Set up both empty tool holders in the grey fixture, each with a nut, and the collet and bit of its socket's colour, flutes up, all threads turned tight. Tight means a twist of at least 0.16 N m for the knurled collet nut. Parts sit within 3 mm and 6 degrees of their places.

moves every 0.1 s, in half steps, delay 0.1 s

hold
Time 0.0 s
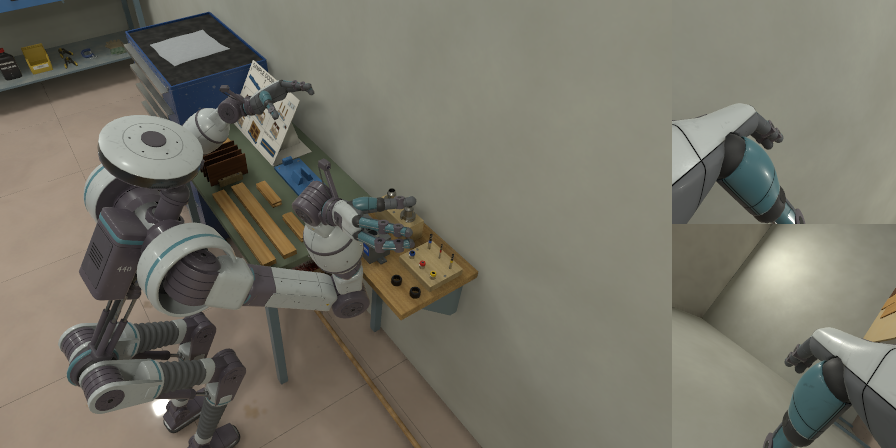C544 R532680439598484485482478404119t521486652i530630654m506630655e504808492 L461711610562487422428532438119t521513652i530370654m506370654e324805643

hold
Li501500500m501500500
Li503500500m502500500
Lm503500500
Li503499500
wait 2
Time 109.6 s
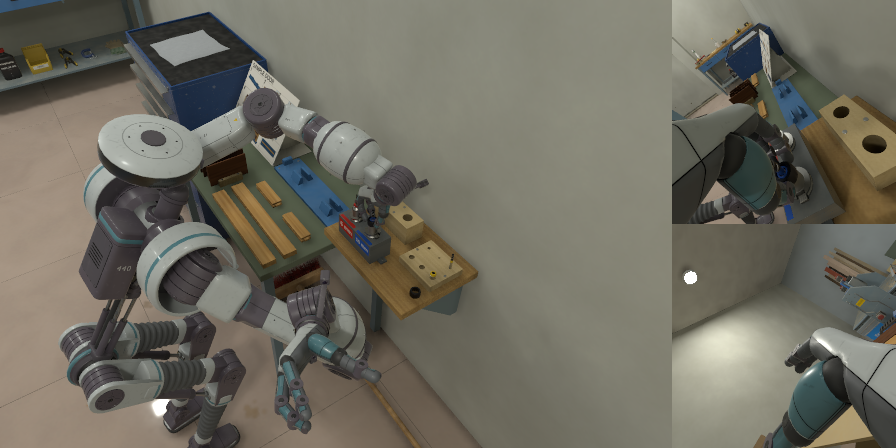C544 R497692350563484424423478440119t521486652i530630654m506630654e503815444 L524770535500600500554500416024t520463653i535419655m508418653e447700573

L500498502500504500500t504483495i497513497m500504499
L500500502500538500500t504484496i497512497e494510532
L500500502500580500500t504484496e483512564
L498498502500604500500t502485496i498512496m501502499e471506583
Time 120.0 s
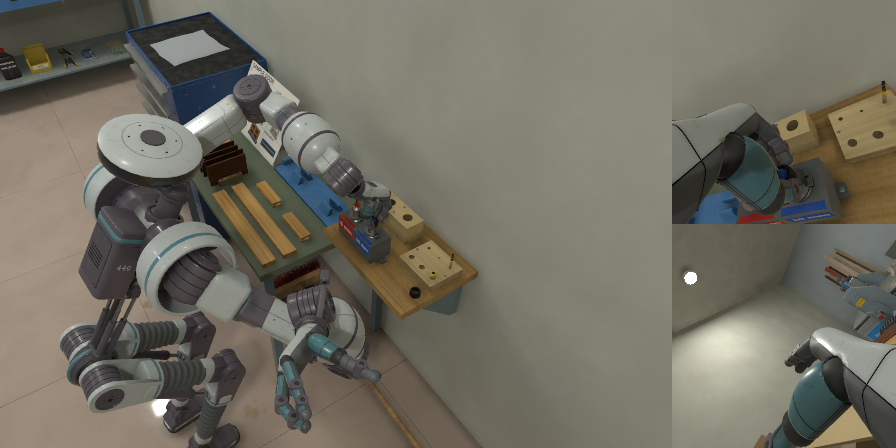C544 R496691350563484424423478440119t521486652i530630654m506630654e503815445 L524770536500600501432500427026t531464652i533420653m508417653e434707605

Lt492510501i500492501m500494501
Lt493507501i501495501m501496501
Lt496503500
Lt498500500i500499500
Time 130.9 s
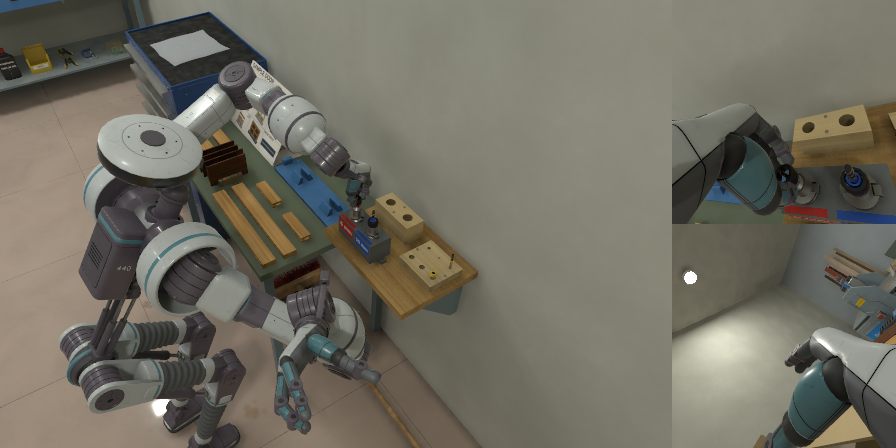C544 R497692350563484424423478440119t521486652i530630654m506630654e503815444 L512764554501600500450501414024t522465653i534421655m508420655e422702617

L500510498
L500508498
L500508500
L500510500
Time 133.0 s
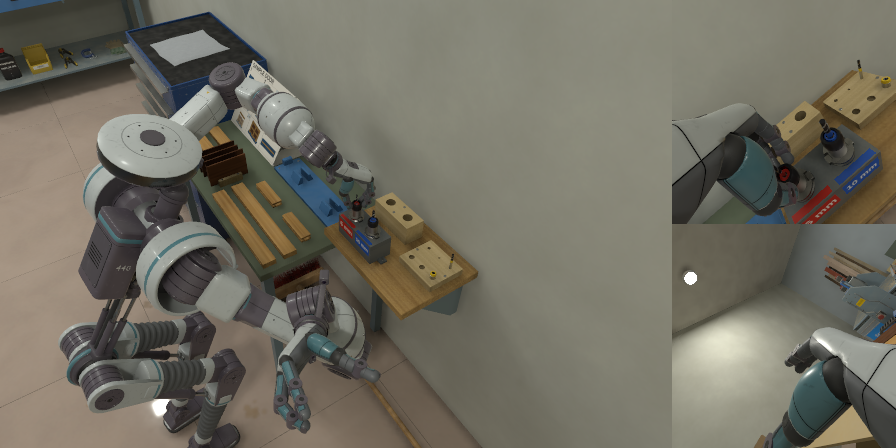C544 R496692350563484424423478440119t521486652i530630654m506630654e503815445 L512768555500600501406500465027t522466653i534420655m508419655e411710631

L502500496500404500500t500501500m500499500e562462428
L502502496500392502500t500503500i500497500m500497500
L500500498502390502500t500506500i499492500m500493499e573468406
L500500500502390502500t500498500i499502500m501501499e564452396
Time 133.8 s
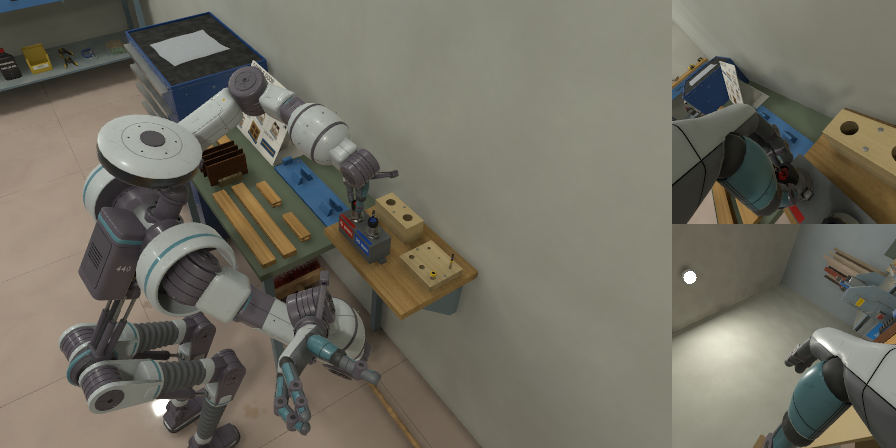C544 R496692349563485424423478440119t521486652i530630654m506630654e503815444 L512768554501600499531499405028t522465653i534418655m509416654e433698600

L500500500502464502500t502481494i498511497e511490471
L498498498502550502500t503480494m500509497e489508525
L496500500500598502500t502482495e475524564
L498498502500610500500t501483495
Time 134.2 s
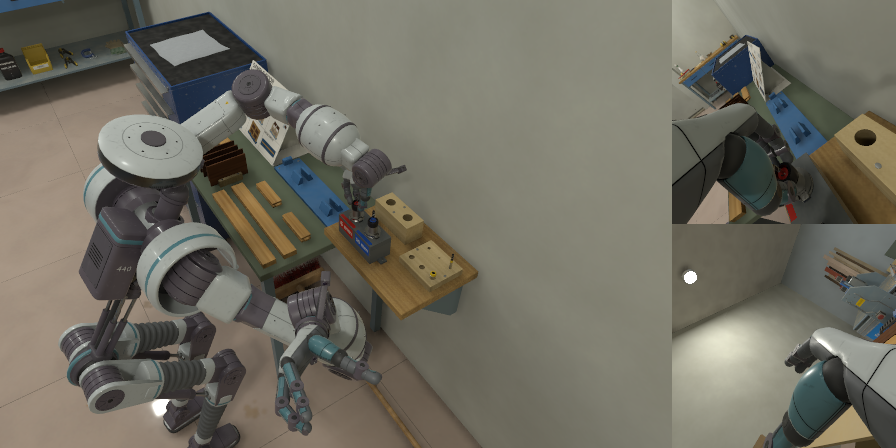C544 R497692349563484424423478440119t521486652i530630654m506630654e503815444 L512769554500600500535500406024t522463652i534419654m509418654e436698596

L498498502500612498500t500484495m500508497
L498498500500612498500t500484496i499509498
L500498500500612498500t501485496e428508591
L500498502498612498500t501487497i499507498m500506498
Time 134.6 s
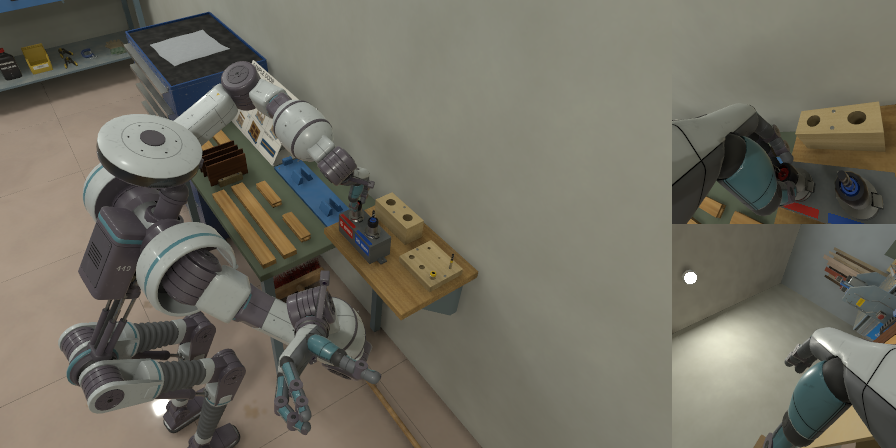C544 R497692350563484424423478440119t521486652i530630654m506630654e503815445 L512768554500600501455500411024t521463653i534419654m509418654e426699612

L498498502498608498500t501494499i499503499m500503499e424532590
L500500502498602498500t501500500i500499500m500499500
L500498500498544498500i500499500e466520538
L502500502498462498500t500500499i500499500m500499500
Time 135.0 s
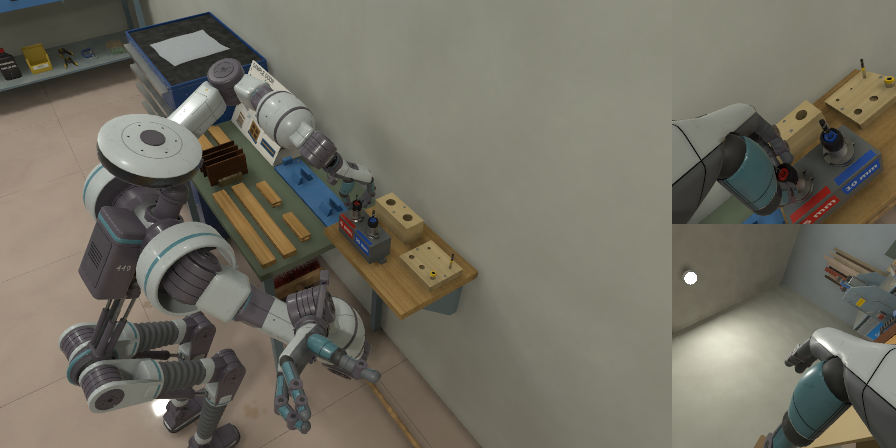C544 R496692350563484424423478440119t521486652i530630654m506630654e503815445 L512769554500600501408500460026t522465653i533419655m509418654e411705629

L502500496500410500500t499500500i500499500m500499500e558464432
L504500496500394500500t500501500i500498500m500497500e570464415
L502500498502390500500t500506500i500493500m500494500
L500502502502388502500t500504500i500497500m500497500e574494410
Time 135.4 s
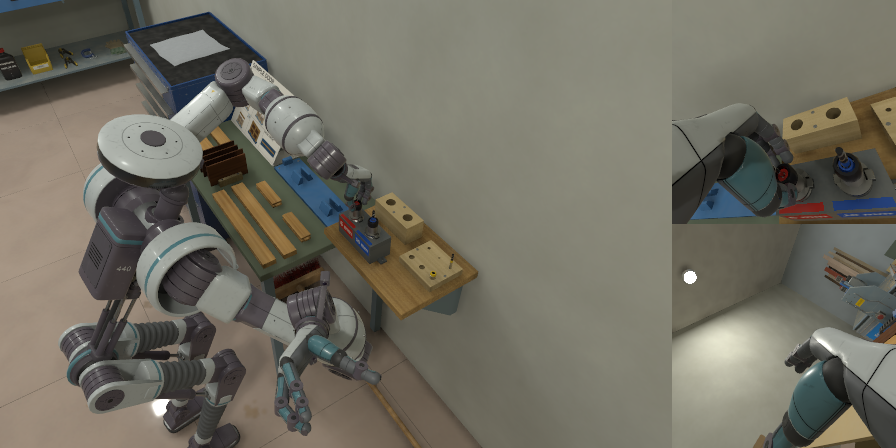C544 R497692349563485424423478440119t521486652i530630654m506630654e503815444 L512768554501600499447500415030t522466653i534416655m509415654e419700619

L500500500502390502500t500496500i500505500m500499500e561474404
L502498498504390502500t500496500i500505500m501500500
L502496498504390502500t500496500i500505500e549502425
L502502500502390502500t500501500i500501500e536490428
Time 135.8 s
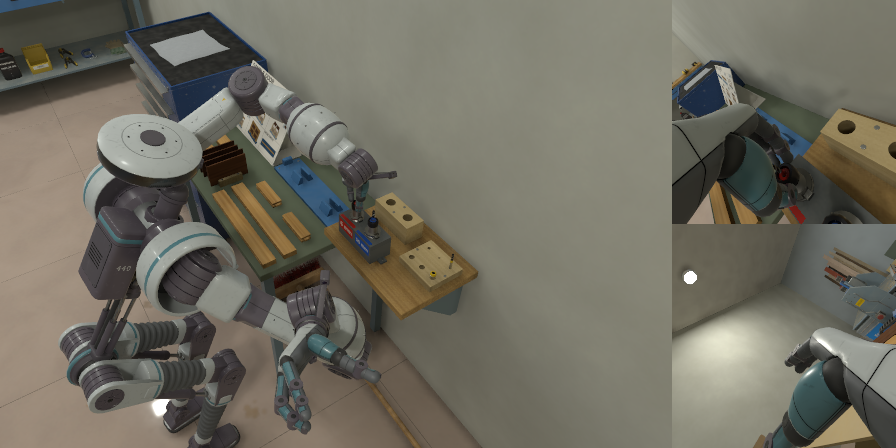C544 R496692349563485424423478440119t521486652i530630654m506630654e503815445 L512768554501600500527499404031t521466653i534417655m509413654e433698601

L500500502502446502500t501491498i499506499m499505499
L500498500500536502500t502482495i498510497m499509497e492502517
L498500500500592502500t502476493i498513496m499512496e477524560
L496498502500608500500t501481494i499512496m500507497
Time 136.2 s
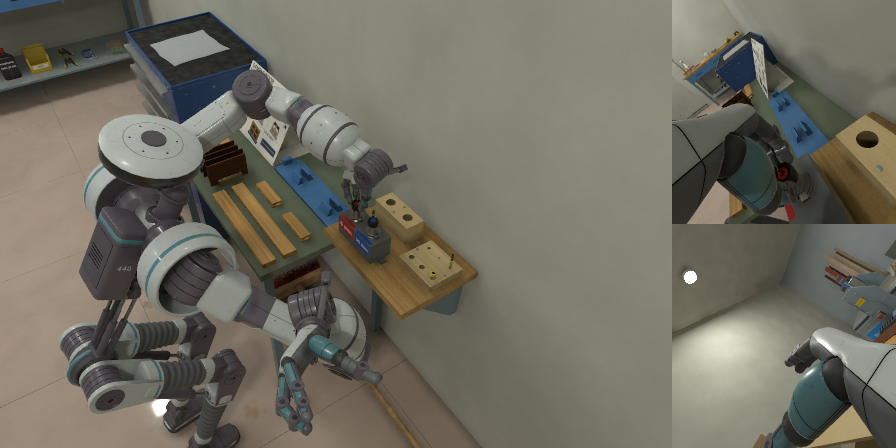C544 R497692349563484424423478440119t521486652i530630654m506630654e503815444 L513769554500600500538500408025t522463652i533419655m509417653e436697595

L498498502500612498500t501480494i499512496m500507498
L498498500500612498500m500506498
L498498502498612498500t501481494e432508587
L500498502498612500500t501483495i498510497m500506498
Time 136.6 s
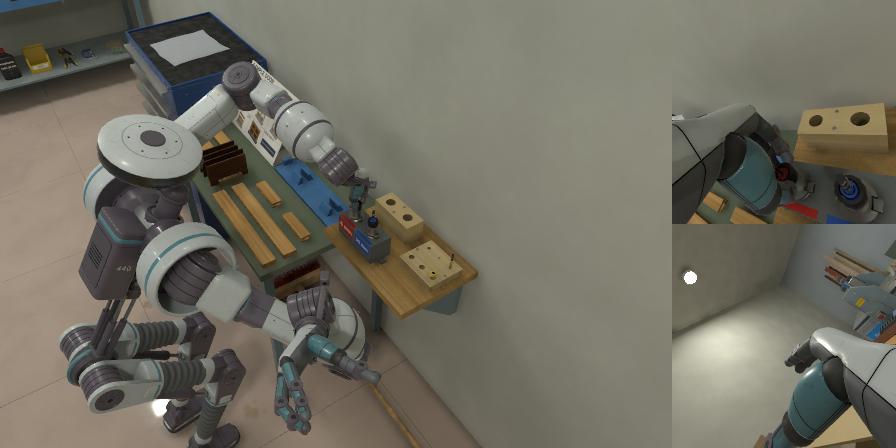C544 R497692349563484424423478440119t521486652i530630654m506630654e503815444 L512769554500600501459501409024t521462652i534420654m509417653e426699611

L500498502498610498500t501492498i499504499m500503499e423532592
L500498502498606498500t501500500i500499500m500501500
L502498502498558498500m500499500
L502500502496476498500t500501500i500499500m500499500e507488489
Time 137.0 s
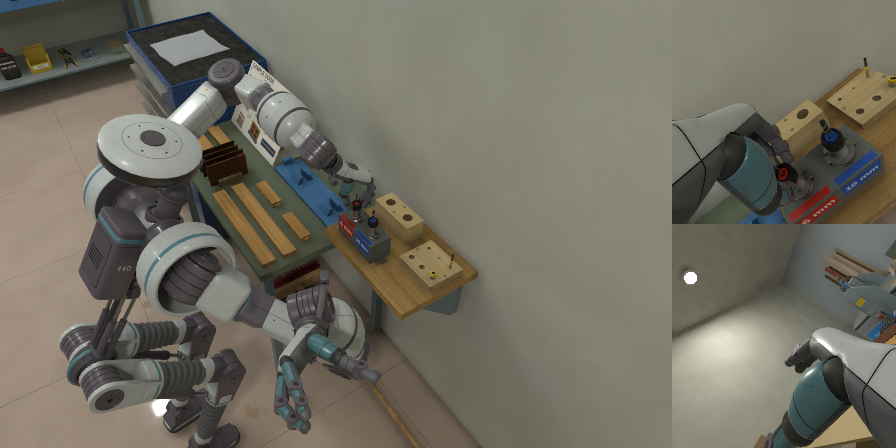C544 R496692350563484424423478440119t521486652i530630654m506630654e503815444 L512769554500600502407500463026t522464653i534418654m509417653e411705629

L502500498498418498500m500498500
L504500496500396500500t499500500i500499500m500498500e570466417
L504502498500390500500t500505500i500494500m500495500
L502502500502388502500t500507500i500492500m500493500e574490410
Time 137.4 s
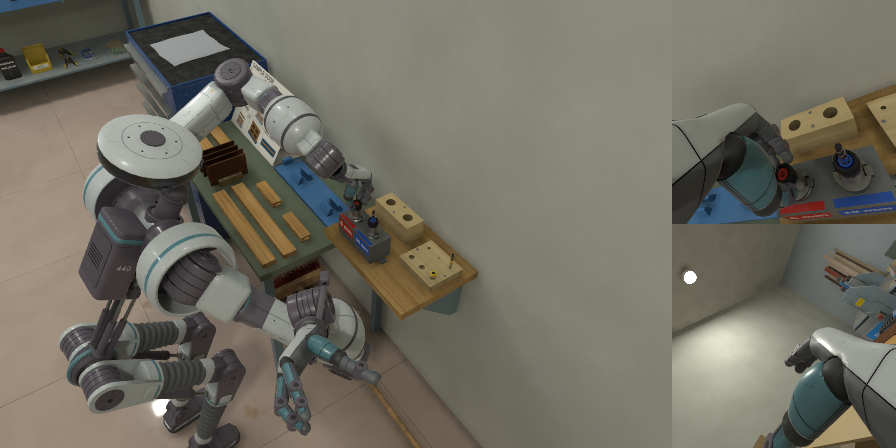C544 R497692349563485424423478440119t521486652i530630654m506630654e503815444 L512768554501600499443500418029t522465653i534417654m509415653e419701620

L500500502504388502500t500498500i499503500m500502501e563476404
L500498500504390502500t500496500i499504500m500508501e559484408
L500498498502390502500m500510501e553504423
L502500500502388502500t500497500i500504500m500504500e538492428
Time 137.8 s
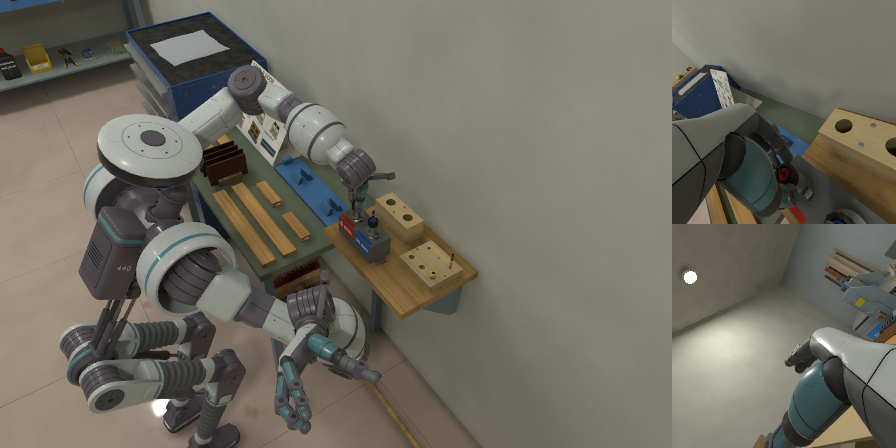C544 R497692349563485424423478440119t521486652i530630654m506630654e503815445 L512768554501600500522499403030t522466653i533416655m509416654e432698602

L502502500502430502500t500497500i501500500m500499500
L500498498500518502500t501498500i500501500m500502499e500502504
L498500500500584502500t502489497i499504498m500508497e478514550
L498498502500608500500t502482494i498510497m500513495e464518572
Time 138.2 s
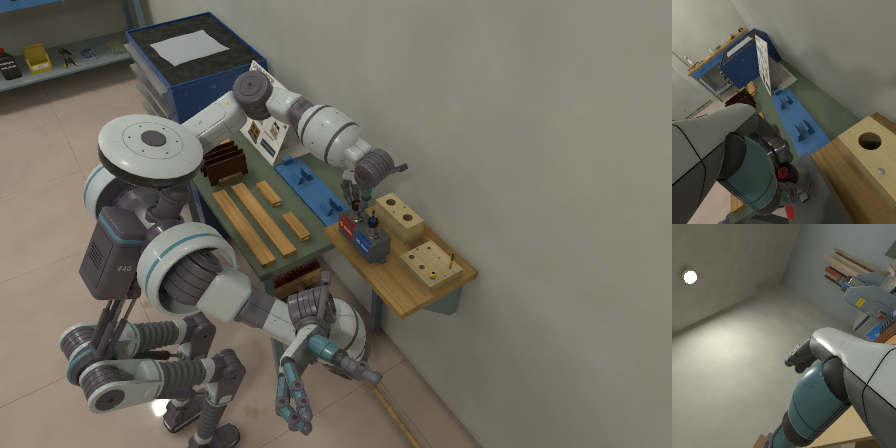C544 R497692349563485424423478440119t521486652i530630654m506630654e503815445 L513769554500600500550500413028t521465653i534416655m509417655e437698595

L500500500500610498500t501482494i499510497m500511496
L500500500500610498500i499510498e441496578
L500498500498610498500i499509498
L500498502498610500500e426512590
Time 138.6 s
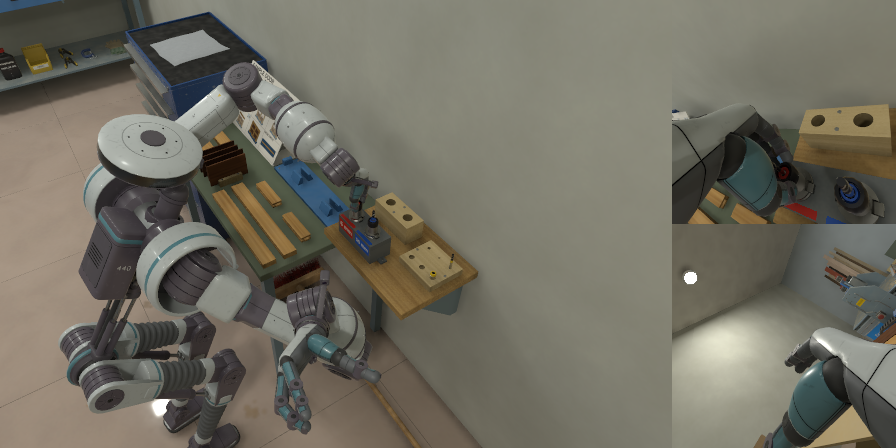C544 R497692350563484424423478440119t521486652i530630654m506630654e503815444 L512769554500600501471501404024t522463652i534419654m509419654e427699610

L500500502498608500500t500490498i499505499m500506499e421524592
L500500502496604498500t500499500i500501500m500501500
L500498502496570498500t500501500i500499500m500499500e449534559
L502500500496492498500
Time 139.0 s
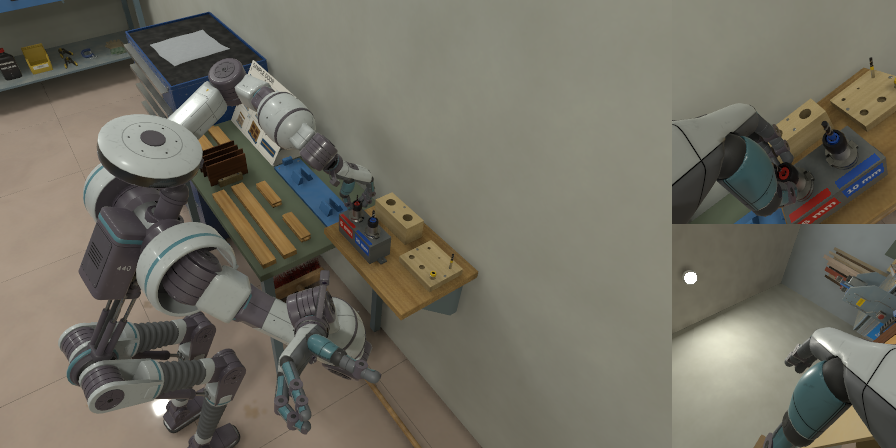C544 R497692350563484424423478440119t521486652i530630654m506630654e503815444 L512769555500600502408501461026t522465653i534418654m509419655e412705628

L502500496498426500500t500500499i500499499m500499499e544466447
L503502494500398500500i500499500m500498500
L502502496500388500500t500504500i500495500m500495500e574472410
L502502500500386502500t500507501i500493501m500493500
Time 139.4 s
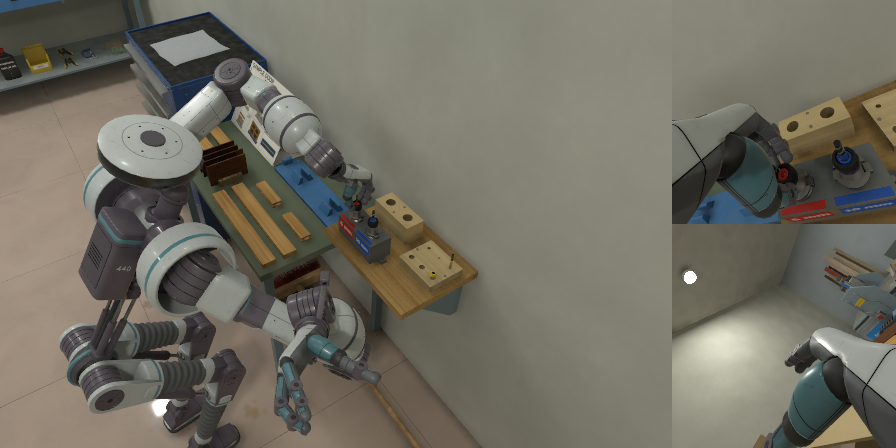C544 R497692349563485424423478440119t521486652i530630654m506630654e503815444 L512768554501600500431500427029t522466652i534417654m509416654e418701621

L500500502502388502500t499501501i500501500m500499500e567484407
L500500500502388502500t499497501i500504500m499500500e559482408
L502498498504388502500m499500500
L502500500502388502500t500495500i500504500m500499500e545496424
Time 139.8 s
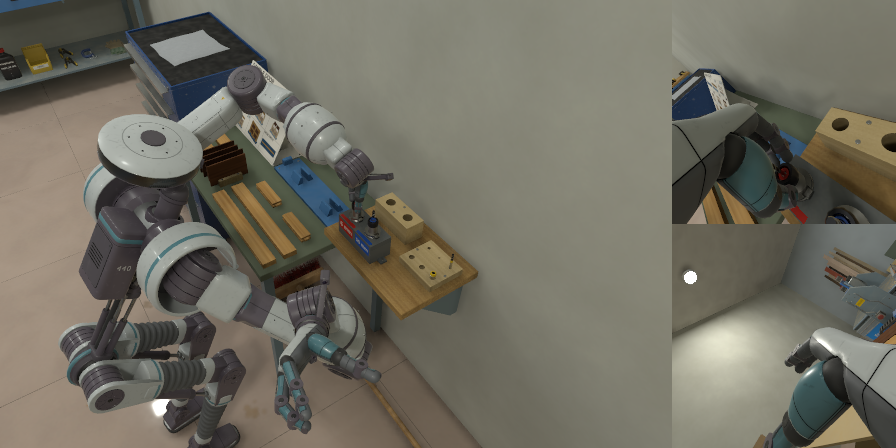C544 R497692350563484424423478440119t521486652i530630654m506630654e503815445 L512768554501600499518499402033t521467653i534416654m509413654e431698603

L500502502502402502500t500496500i500504500e528478433
L500496500502442502500t500497499i499501500m500502500
Lt502487496i499504498m500507498
Lt503480494i498509497m500510497
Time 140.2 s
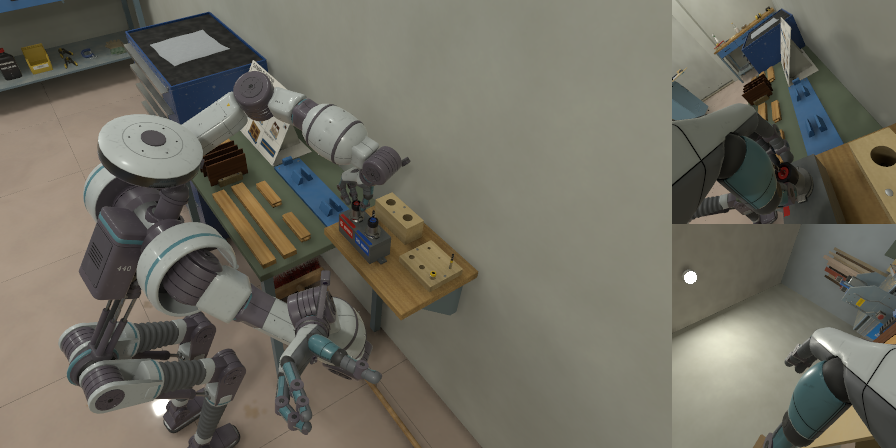C544 R497692350563484424423478440119t521486652i530630654m506630654e503815445 L513769554501600500567500426030t521465653i534418655m509412654e438697591

Lm500509497
Lt502479493i498512497m500508497
hold
L498500502500512500500t502483495i499511497m500506498
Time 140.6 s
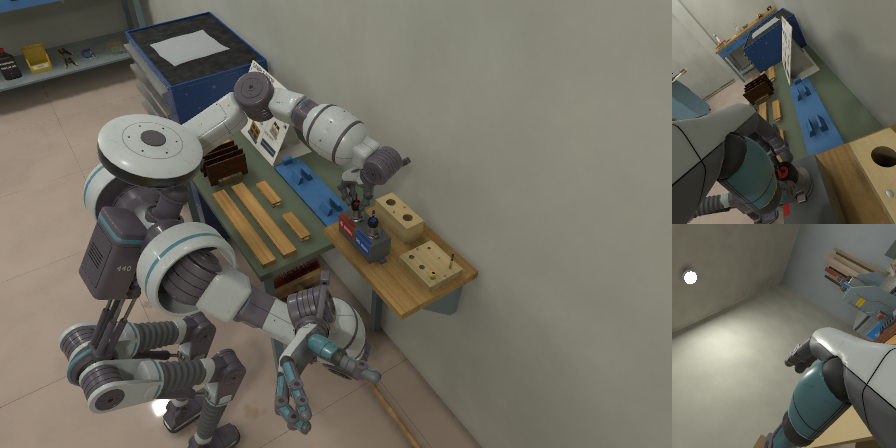C544 R497692350563484424423478440119t521486652i530630654m506630654e503815444 L513769554500600500567500426025t521462652i534418654m509417653e438697591

L498500502500554500500t502485496i499510498e487506531
L498498502500592500500t502482495i499511497e474510555
L498498504500608500500t502480494i498512497m499507498
L500498502500610498500t502481494i498511497e446482568
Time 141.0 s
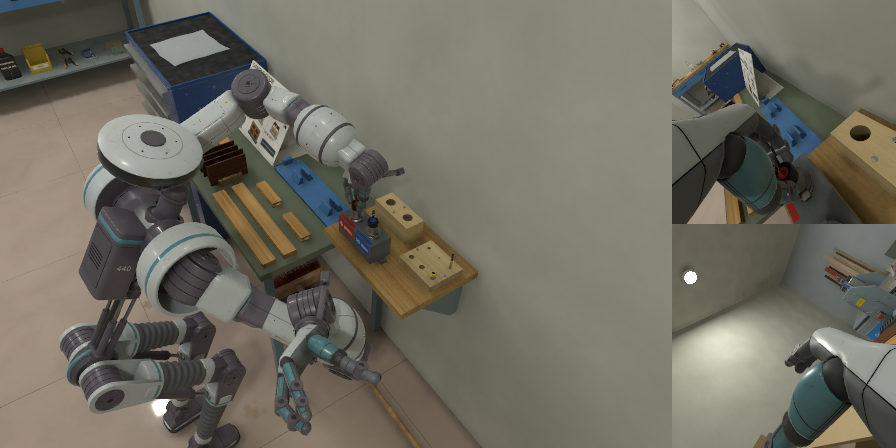C544 R497692349563484424423478440119t521486652i530630654m506630654e503815444 L512769554500600500527500404024t522462652i534418654m509418653e435698597

L500500502500610498500m500506498
L498500502500610498500t501482495
L500500502498610498500
L500500502498610500500t501489497i499506498m500503499
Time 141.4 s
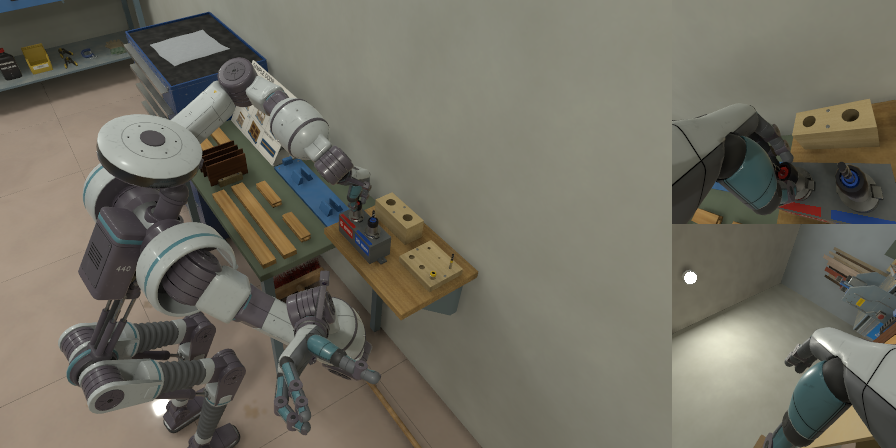C544 R496692349563484424423478440119t521486652i530630654m506630654e503815445 L512769554500600501447501415024t522462653i534418654m509418653e423697612

L500500502498608500500t500497500i500501500m500501500e425544592
L502498502496584498500t501500500i500499500m500499500
L502500500496510498500e489506513
L502502500498436498500t500500499i500499500m500498500
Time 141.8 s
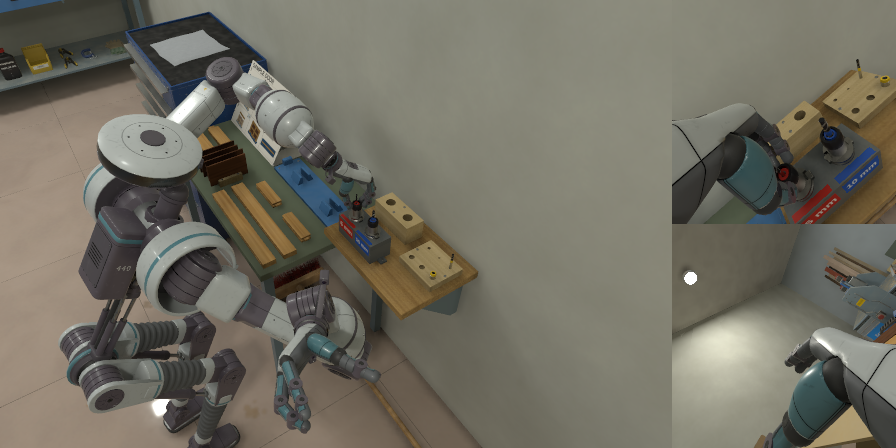C544 R496691350563484424423478440119t521486652i530630654m506630654e503815444 L512768555500600501407500464027t523465653i534418654m509417653e410704630

L504500496500400500500i500498500e565464423
L504502496500390500500t500502499i500496500m500496500
L502502500502388500500t500508500i500494500m500494500e575482408
L502500502502388502500t500503501i500501500m500500501
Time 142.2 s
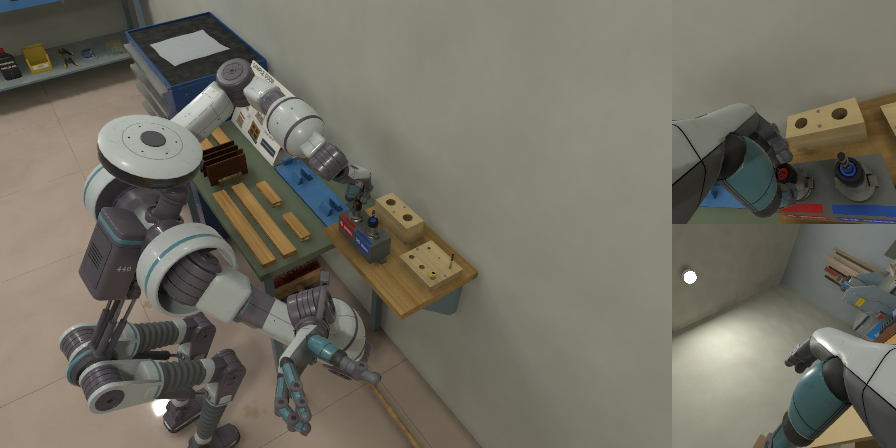C544 R497692349563485424423478440119t521486652i530630654m506630654e503815444 L512769554501600499445500417030t522466652i534415654m509415653e421700617

L500498500502388502500t500502501i500504500m500504501e565492409
L500502498502388502500t500500501i500504500m500509501e555498418
L502498498504388502500t500501500i500504500m500504500e545494423
L500500500502404502500i500504500m500504500e532484433
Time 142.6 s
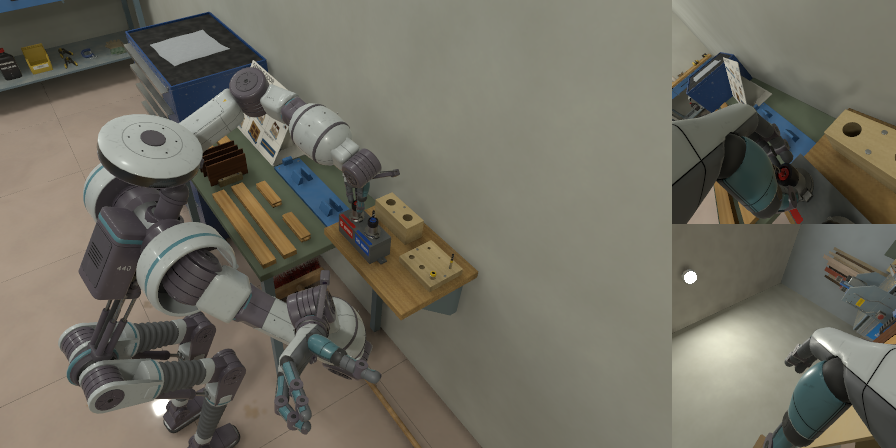C544 R497692350563485424423478440119t521486652i530630654m506630654e503815445 L512769554501600499534499406033t521470653i534417654m509418655e433699600

L500500498502480502500i500504500m501500500e506494483
L500498498500562502500t500493499i499501500m500503499e486512535
L498500500500602500500t501484497i499504498m500507497e470522567
L498498500500610498500t502476494i498509497m499511496
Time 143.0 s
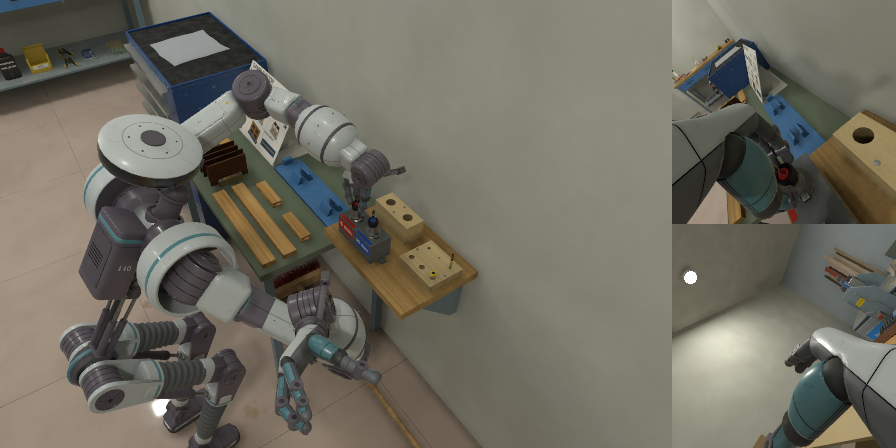C544 R497692349563484424423478440119t521486652i530630654m506630654e503815445 L512769554500600500540500409031t522470653i534419655m509418655e436698597

L500500500500612498500t501481494
L500500500500612498500t501481495i499510498m500510497e434498583
L500500500498610500500t501482495
L500500502498610500500t501487496i499507498m500508497e423522592
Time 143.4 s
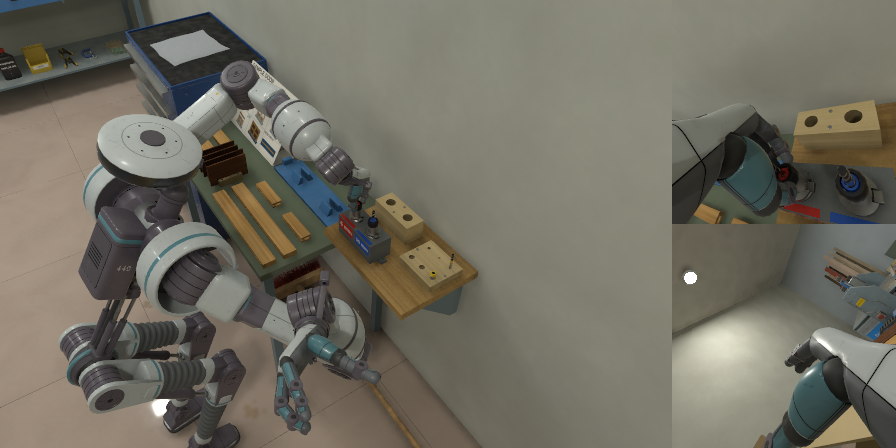C544 R496692349563484424423478440119t521486652i530630654m506630654e503815445 L512769554500600501451501413024t522464652i534420654m509420654e425699613

L500500502496606498500t500496499i499502499m499503499
L498500500496594498500t500500499i499499500m499500500e431538577
L500500500496526498500t500500499i500499500m500499500
L500500498498446500500t500500499i500499500m500499500
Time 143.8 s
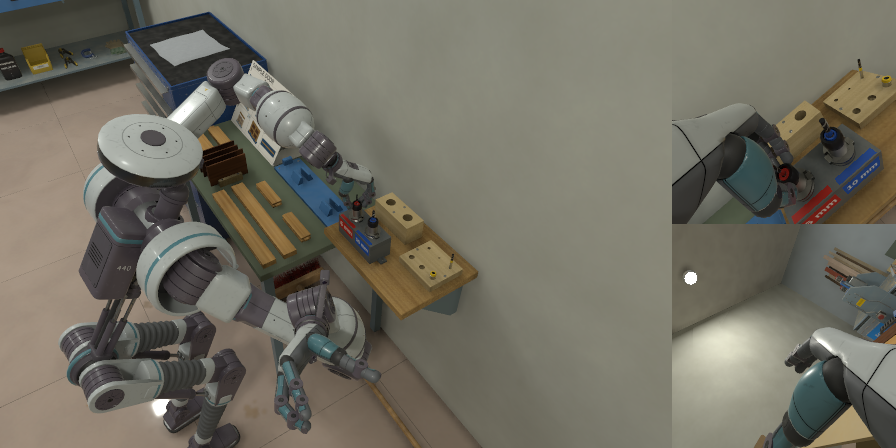C544 R497692350563484424423478440119t521486652i530630654m506630654e503815444 L512769555500600501406501465027t522466652i533418654m508420654e410705630

L503502494498404500500t499500500m500498499e562466428
L504502496500392500500t500503501i500497500m500497500
L502500500502388500500t500507501i500493500m500492499e575478408
L500500502502388502500t500502501i501500500m501498500e573486406
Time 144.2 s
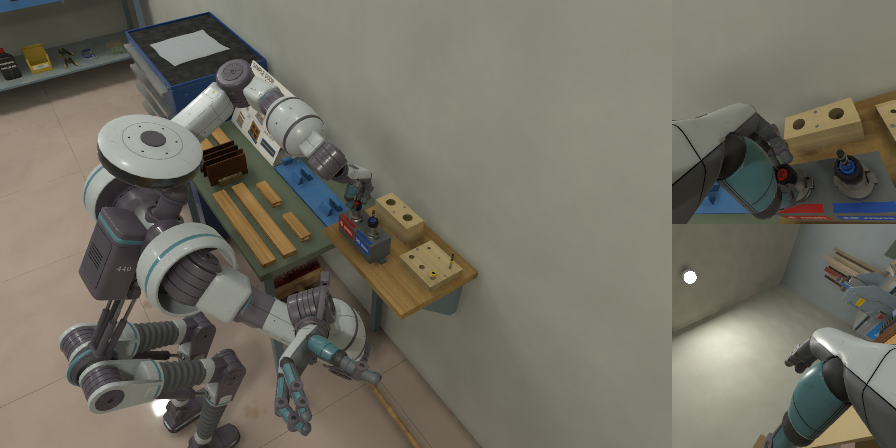C544 R497692349563485424423478440119t521486652i530630654m506630654e503815444 L512769554501600499450500413031t521468652i533416654m508416654e420701619

L500500500502388502500t500497501i500504500e561476404
L500500498502388502500i500504500m501499500
L500498498502388502500t500495500i500504500m500498500e549502425
L502502500502394502500t500499500i500501500m500501500e534486427
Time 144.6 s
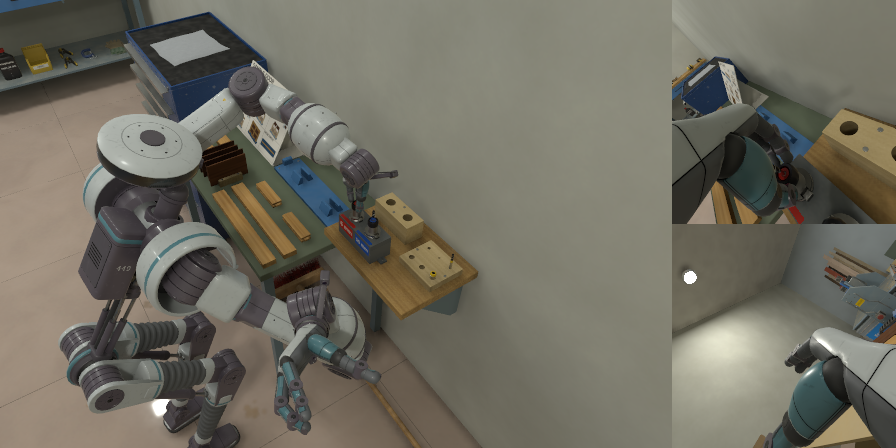C544 R497692349563485424423478440119t521486652i530630654m506630654e503815445 L512769554501600499530499405032t522466653i534417655m509413654e433698601

L502500500502462502500t500492498i499504499m500506499e513492469
L500498500502550502500t502483495i499508498m499510498e491510525
L496500502500598500500t502476492i498512496m499511496e473520563
L496498502500610500500t502479493
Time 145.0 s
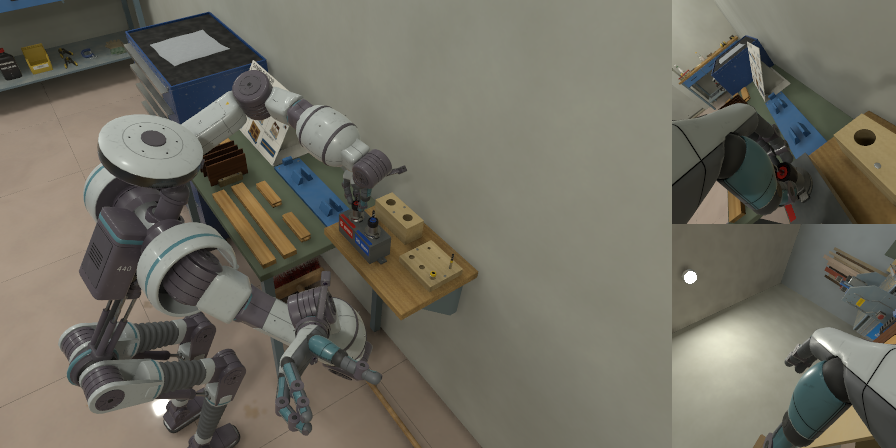C544 R497692349563485424423478440119t521486652i530630654m506630654e503815444 L513769554500600500544500410026t522463653i534418654m509416654e436698596

L498498502500610500500t501479494i498512497
L500498502500610498500t501480494m500508498
L500498502498612498500e428508591
L500498504498612498500t501483495i499509497m500506498
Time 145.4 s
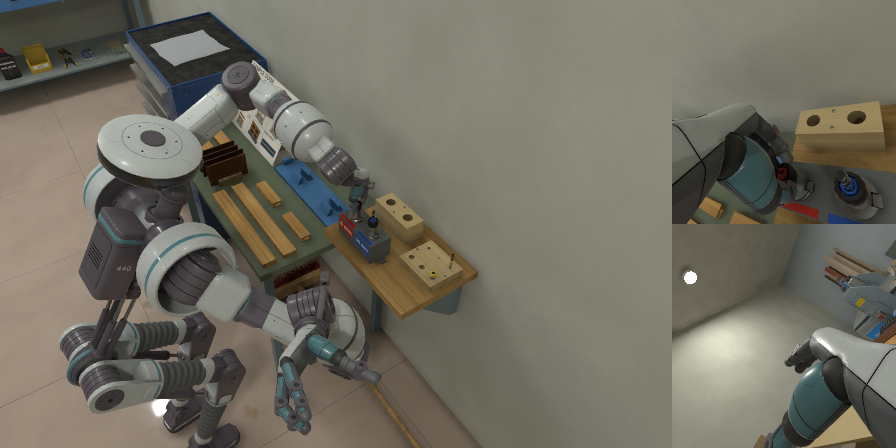C544 R497692349563484424423478440119t521486652i530630654m506630654e503815444 L512769554500600501455501411024t522462653i533419654m508418653e426699612

L500500504498608498500t500493498i500504499m500503499e424532590
L500500504498602498500t501500500i500499500m500500499
L500498502496542498500t501500500m500499500
L502500502496460498500t500500499i500499500m500498500e519482476
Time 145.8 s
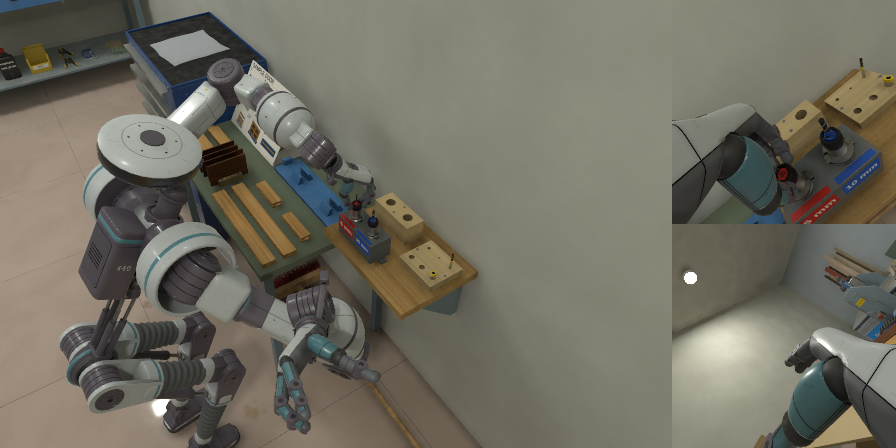C544 R496692350563484424423478440119t521486652i530630654m506630654e503815445 L512769555500600502407501464026t523465653i534419654m508418653e411705629

L504502496498410500500t499500500i500499500m500498500
L505500494500394500500t499501500i500498500m500497500e574466412
L502500498502388502500t500506500i500493500m500494500
L500500502502388502500t500504500i500497500m501496501e572492411
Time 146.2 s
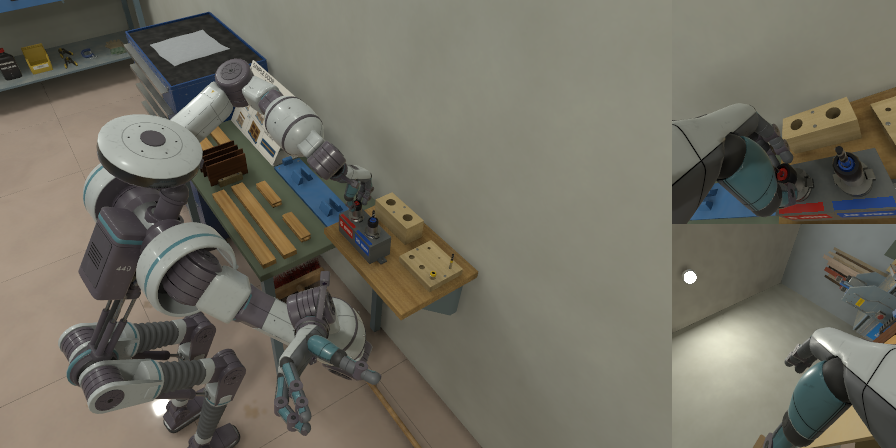C544 R497692349563485424423478440119t521486652i530630654m506630654e503815444 L512769554501600499447500415030t522466653i534416655m508415653e419701619

L500502502502388502500t500496500i500505500m501502501e563476402
L502500500504388502500t500496500i500505500m501508501
L502498498504390502500t500496500i500505500m500506500e551502423
L502504500502390502500t500502500i500501500m500505500e538492428
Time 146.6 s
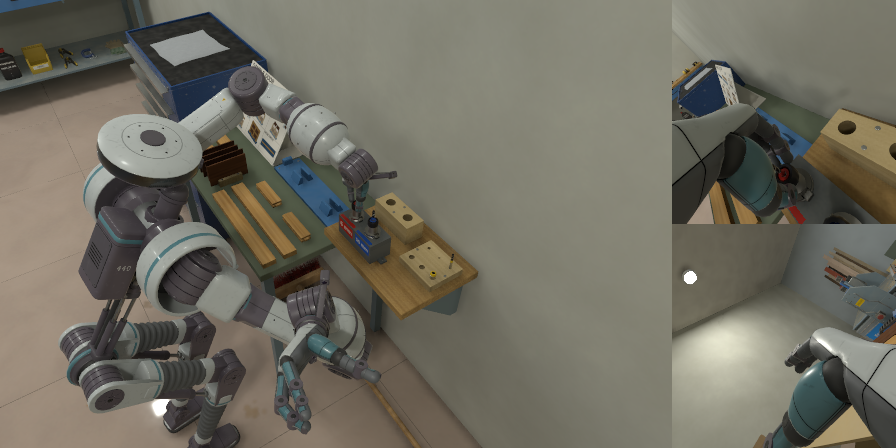C544 R497692350563484424423478440119t521486652i530630654m506630654e503815445 L512768555501600500517499401030t521466653i534418655m509415654e433699602

L500500500500446502500t500497499i499503499m499502499
L500498500500536502500t501487497i499507498m499506498e492502515
L498498500500592500500t502478494i499511497m499510496e476516556
L498498500500608500500t502478494i499511497m500510496e464518572
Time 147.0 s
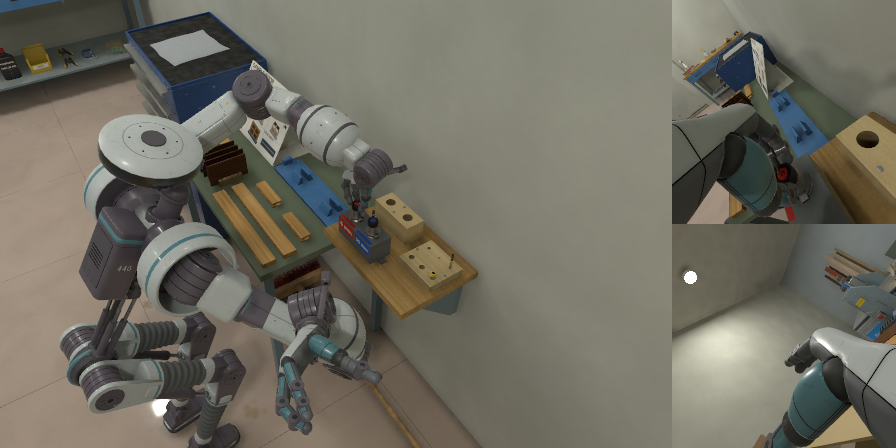C544 R497692349563484424423478440119t521486652i530630654m506630654e503815445 L513769554500600500538500408025t522464652i533419654m508419654e436698595

L498500500500610498500m500510496
L500498502500612498500t501481494e437496581
L500498502500612498500t501482495m500509497
L500500502498610500500t500484496i499508498m500508498e423514592
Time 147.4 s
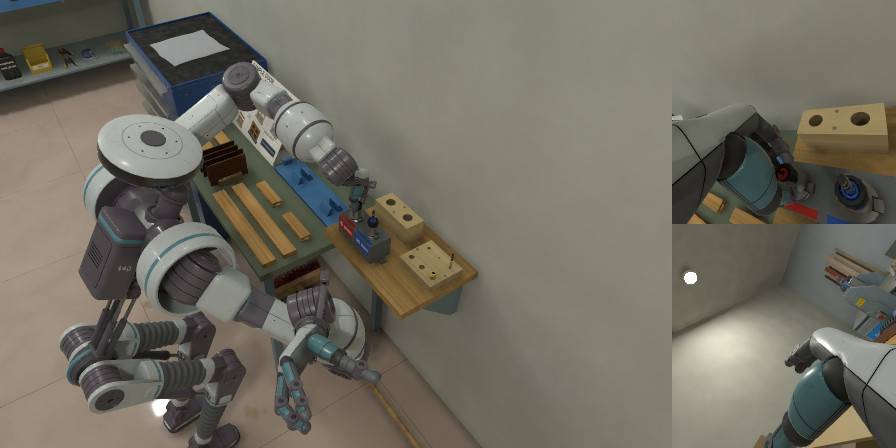C544 R497692350563484424423478440119t521486652i530630654m506630654e503815444 L512769554500600501458501409024t522464653i534420654m509419654e426700611

L500500502498608500500t500492498i499504499m500504499
L500498502498606498500t501500500i500499500m500500499e424538586
L500500502496558498500t500500499m500499500
L502500502496476498500t500501500i500499500
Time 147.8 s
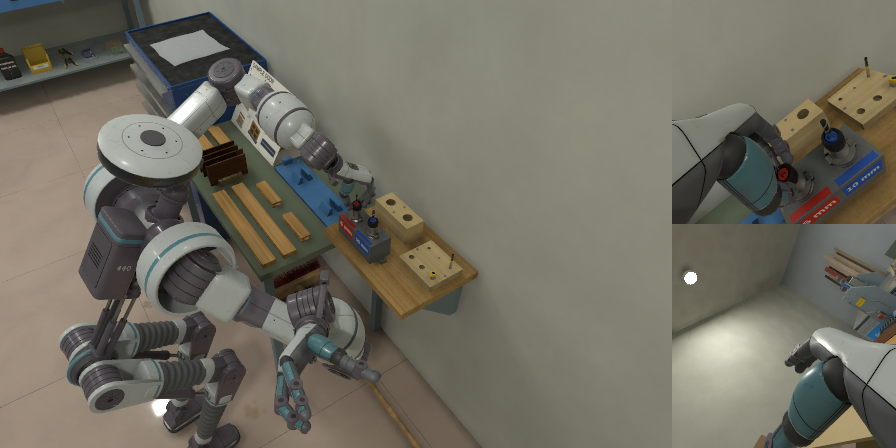C544 R497692350563484424423478440119t521486652i530630654m506630654e503815445 L512769555500600502407501463026t523465653i534419654m509419654e411705629

L502502498498418500500m500498500e553470440
L504502496500394500500t500501500i500499500
L502500498502388500500t500504500i500494500m500494500e577476408
L500500500502388502500t500506500i500492500m500492500
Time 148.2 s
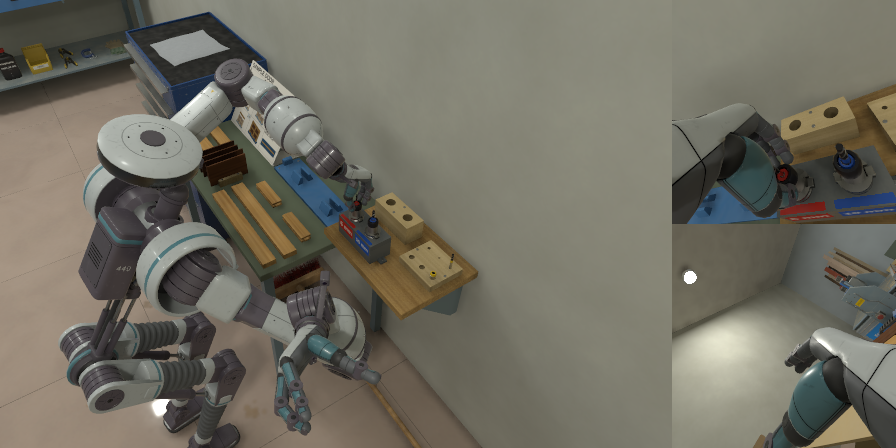C544 R497692349563485424423478440119t521486652i530630654m506630654e503815445 L512769554501600499435500424029t522467653i534418654m509417654e419701620

L500500500502390502500t499497500i500504500m500499500e563476404
L502502500502390502500t500495500i500504500m500499500
L502496498504388502500m500499500e551502423
L500502500502388502500t500496500i500504500m500498500e543492424
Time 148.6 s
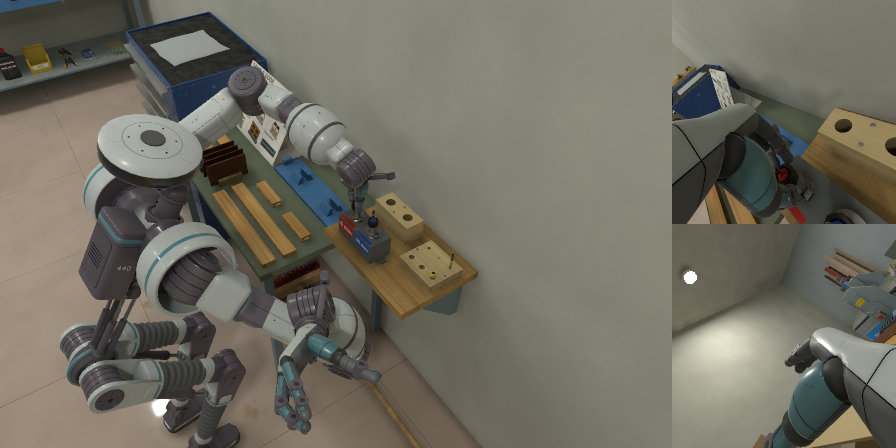C544 R496692349563485424423478440119t521486652i530630654m506630654e503815445 L512769554501600499522499403031t522466653i534418654m509412654e432699603

L502500500502410502500t500494499i499504499m500504499e525478436
L500498500502452502500t501485496i498508498m500509498
Lt503476492i498512496m500513496
Lt503478493
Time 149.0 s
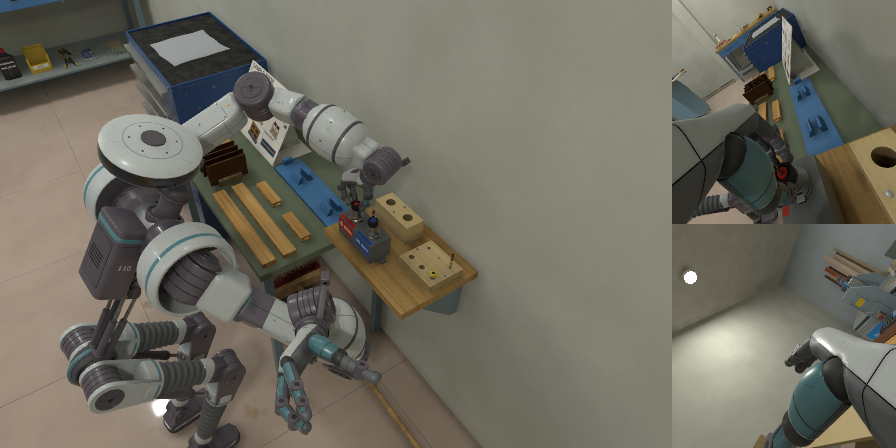C544 R497692350563484424423478440119t521486652i530630654m506630654e503815445 L513769554500600501568500427026t521463652i534418654m509416653e438697591

Lt503478493i498514496m500509497
Lt503479494m499508498
L500500502500520500500i498513497
L500500502498564500500t503480494i498512497m500506498e486510537
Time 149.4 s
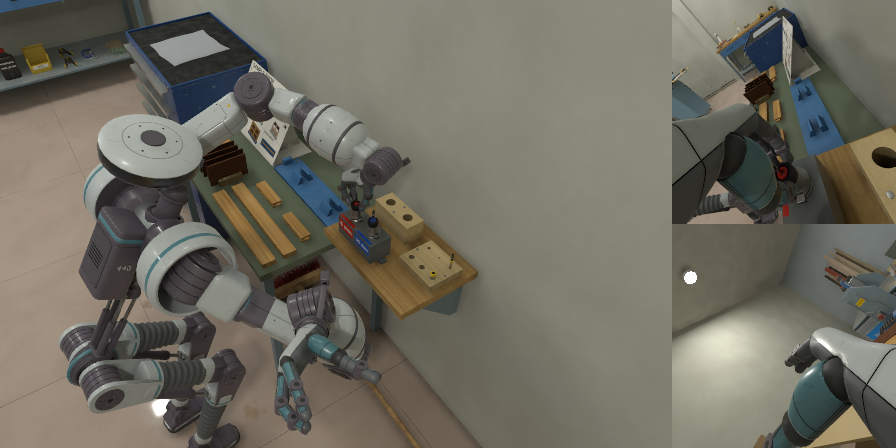C544 R497692350563484424423478440119t521486652i530630654m506630654e503815444 L513769554500600501567500425024t521463652i534419654m509418653e438697591

L498498502498598500500t503481494i498511497e471510561
L498498502500610498500t502485496i498510497m500504499
L500500502500610498500
L500500500500610498500
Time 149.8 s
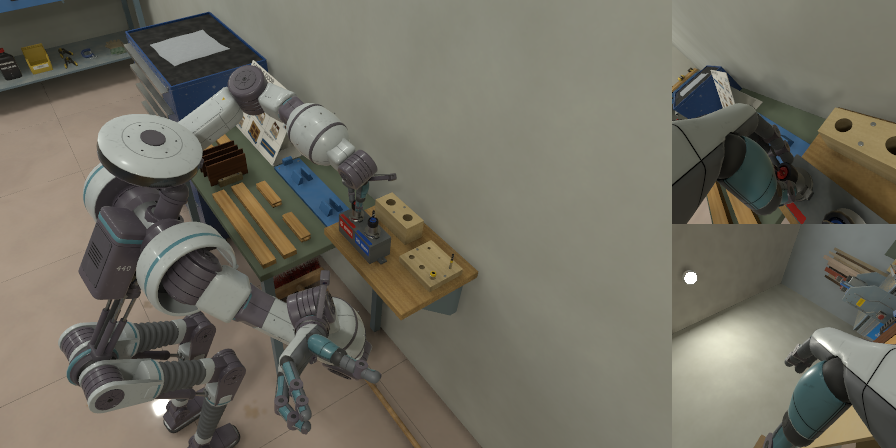C544 R497692350563484424423478440119t521486652i530630654m506630654e503815445 L512769554500600500512500401024t522463653i534419655m509418653e432697601

L500498502500612498500t501485496i499509498m500503499
L500498504498612498500
L500500502498608498500t501492498i499505499m500502500e423534596
L500500502496606498500t500499500i500501500m500501500
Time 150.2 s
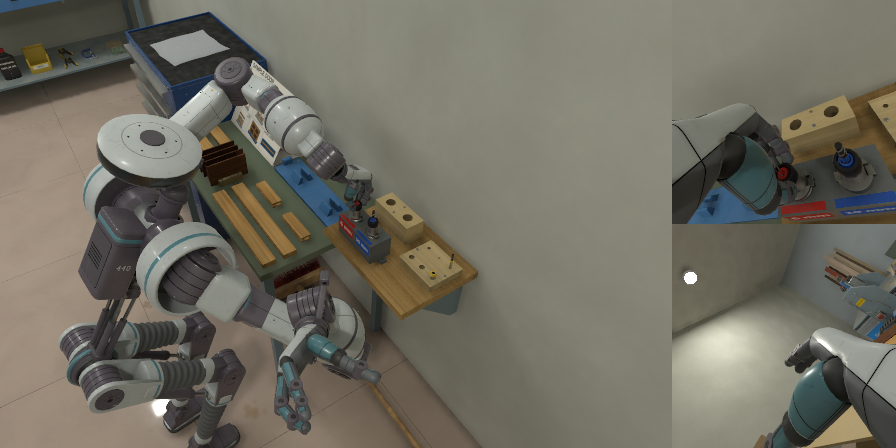C544 R497692350563484424423478440119t521486652i530630654m506630654e503815445 L512769554500600501435501424024t522463653i534419655m508418653e419699619

L502500502498572498500t500501500i500499500m500499500e447532560
L502500502498492498500
L502500498498426500500t499500500i500499500m500498500e546468445
L505500494498398500500i499499500m500498500
